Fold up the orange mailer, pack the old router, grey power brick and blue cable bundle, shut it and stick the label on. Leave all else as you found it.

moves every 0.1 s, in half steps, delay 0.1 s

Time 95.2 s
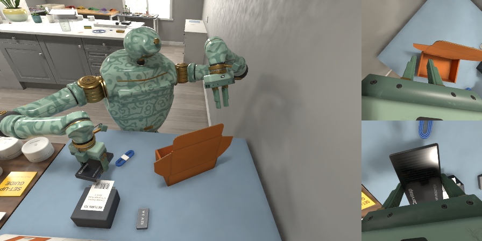C538 R425647354499600500598501479084e355606363 L546595391522588457410500456026e577583460

R608498537501530498500
R608498537499530497500
R606498537499530497500
R606498537501532498500
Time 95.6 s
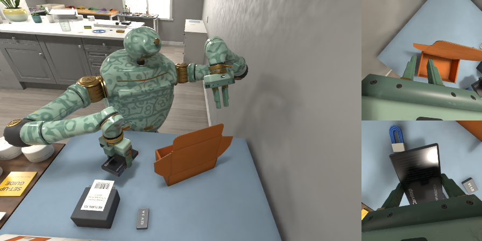C538 R447647361500600500591500458084e377604353 L546595391522588457410500456026e577583460

R606498535501530498500
R606498535501530498500
R608498537501530498500e612490503
R608498537501530498500e612492511
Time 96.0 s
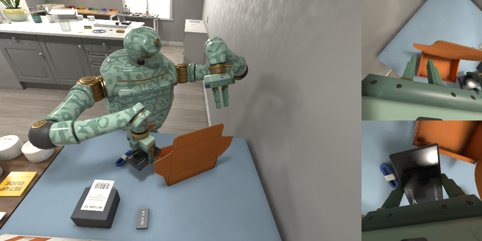C538 R469647369499600500580501440084e400600349 L546595391522588457410500456026e577583460

R606498537499530497500e607490518
R606498535499530497500
R608498536501530498500
R605498534501530498500
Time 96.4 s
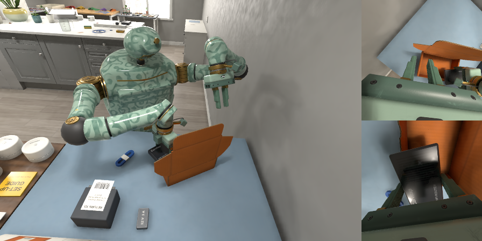C538 R492647376499600500565500424084e424598353 L546595391522588457410500456026e577584460

R598498534501528498500
R589500530499526496500
R567516521499518496500
R541536509499512497500
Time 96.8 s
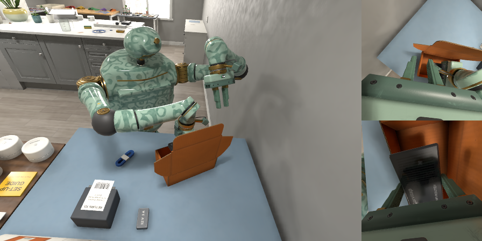C538 R512647384499600500548501412084e443595362 L546595391522588457410500456026e577583460

R521564498501506498500
R509584492
R502584492
R500570494
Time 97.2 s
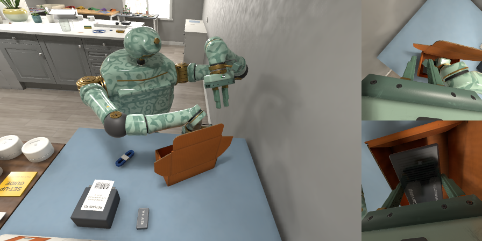C538 R518659384500600500544500410084e448603366 L546595391521588457410500456026e577584460

R499548497
R498528499
R498514499
R500504500500500500512
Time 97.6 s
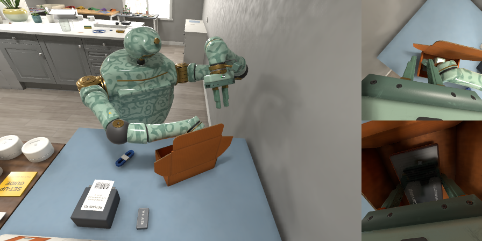C538 R518671383500600500544500410084e448611366 L546595391521588457410500456026e577583460

hold
hold
hold
hold
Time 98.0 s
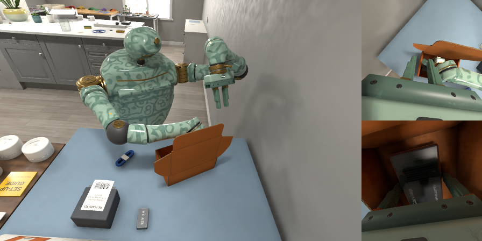C538 R519671383500600500544500410096e448611366 L546595391521588457410500456026e577584460

hold
R497478501
R497452503
R496430505
R498418508
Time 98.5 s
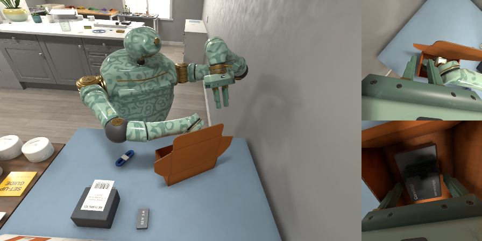C538 R518665384500600500544500410096e448608366 L546595391521588457410500456026e577584460

R498412508
R491416503e492450498
R456446486500504500500e461468476
R422478469500508500500e426486454
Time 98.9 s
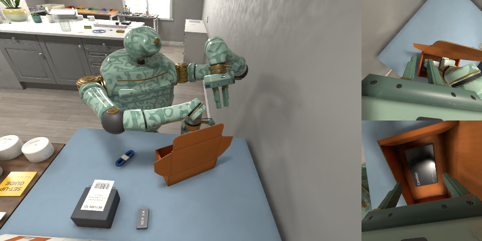C538 R517648385500600500544500410096e447597365 L546595392521588457410500456026e577584460

R400498459502510501500
R398500458502510501503
R399502461499508502500
R399500461499508502500
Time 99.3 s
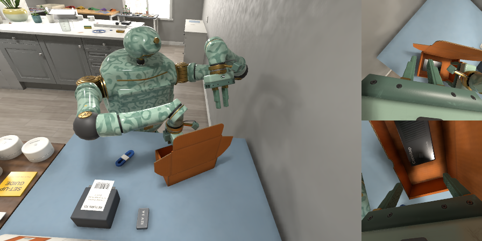C538 R497647376501600500537500407099e430595355 L546595391521588457410500456026e577584460

R398500458501510503500
R402500453501510503500
R409502443499510502500
R419502431499510502500
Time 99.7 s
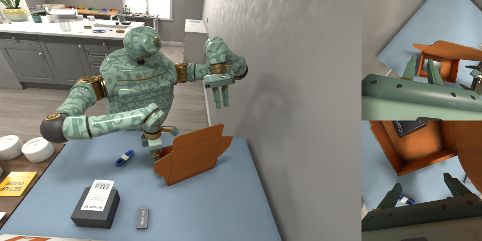C538 R477647367501600500531500405099e408594350 L546595391521588457410500456026e577584460

R434502417501510503500e425518500
R449500407501510503500
R464500401499510502500
R477500399498508499500
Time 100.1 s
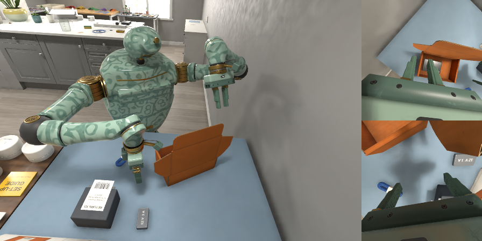C538 R464647349500600501524501403099e393597350 L546595391521588457410500456026e577584460

R495500396498508499500
R513502395497510501500
R538506405497510501500
R554516420498510499500
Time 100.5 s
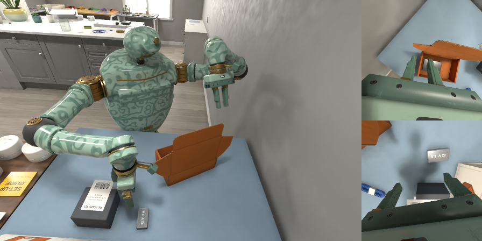C538 R464647327500600501517501402099e394599350 L546595391522588457410500456026e577583460

R551544443498508499500
R536572463
R518580483
R508568496
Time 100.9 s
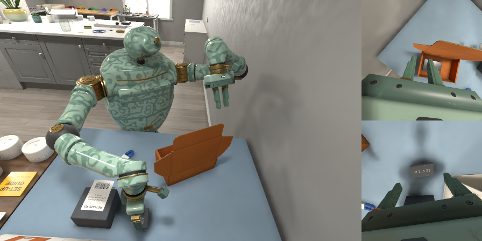C538 R473658316500600501513501401099e408604350 L546595391522588457410500456026e577583460

R501538503
R501514503
hold
hold
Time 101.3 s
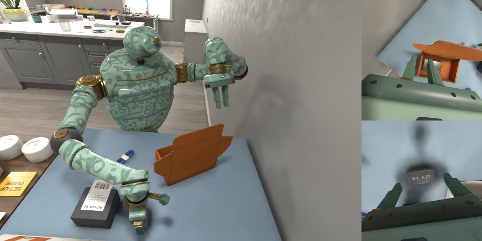C538 R473665316500600500513500401099e409610350 L546595391521588457410500456026e577583460

R502514501
R502526501500502500500
R502534501
R504530501
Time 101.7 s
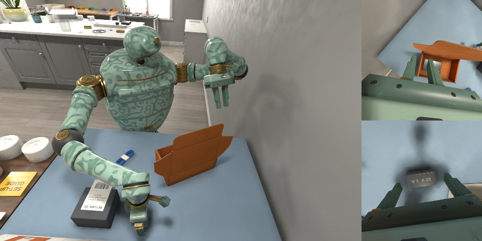C538 R474669316500600500512500401099e410611350 L546595391521588457410500456026e577583460

R502520501
R500506500
hold
R499498502500500500460
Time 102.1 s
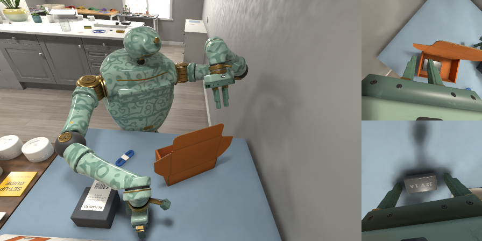C538 R474672316500600500512500401099e411614351 L546595391521588457410500456026e577583460

R499498502500500500460
R500498500500500500460
R500498500500502500460
R499498502500500500490
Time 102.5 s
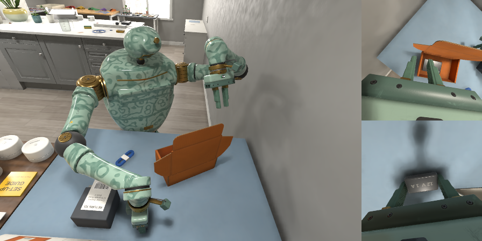C538 R474672316500600500512500401070e411614351 L546595391521588457410500456026e577583460

R499498502500500500490
R498498499500500500490
R500498500
hold
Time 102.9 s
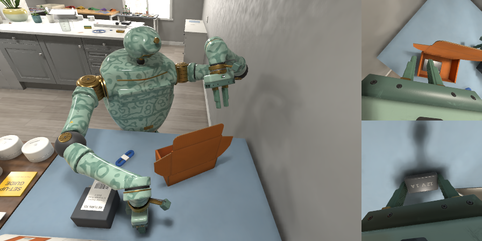C538 R474672316500600500512500401070e411614351 L546595391521588457410500456026e577583460

hold
hold
R499470502
R499440502
R498410499
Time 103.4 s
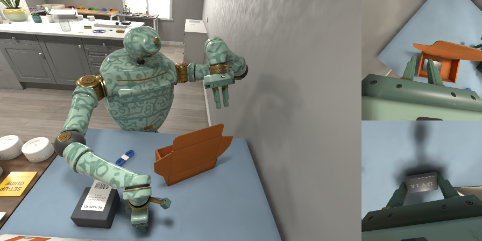C538 R474669316500600500512500401070e411613351 L546595391521588457410500456026e577583460

R496398505
R478406523500496500500
R457432545500494500500
R443464570500490500500
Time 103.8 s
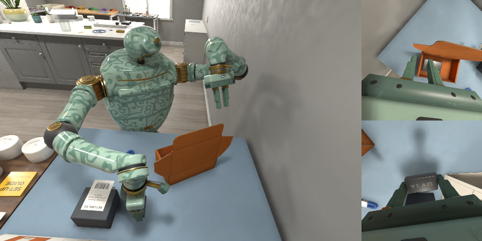C538 R471650319500600499514499401070e408603350 L546595391521588457410500456026e577583460

R443488589502488501500
R464498604502486501500
R490500612504486501500
R513500615504486501500
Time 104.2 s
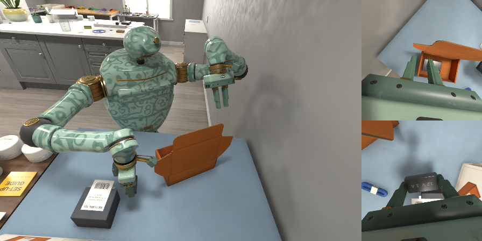C538 R462647337501600499522499403070e391599350 L546595391521588457410500456026e577584460

R530500614502486501500
R547500605502486501500
R562500597502486501500
R580500581500486500500
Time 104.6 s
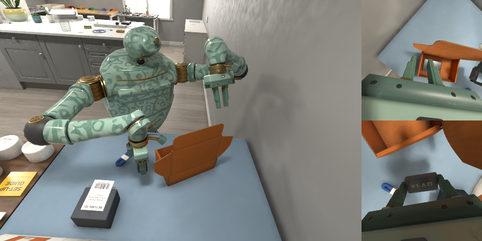C538 R469647359500600500532500405070e396597350 L546595391522588457410500456026e577583460

R593500566500486500500
R595500550501488498500
R591502538501490498500
R570514526501492498500
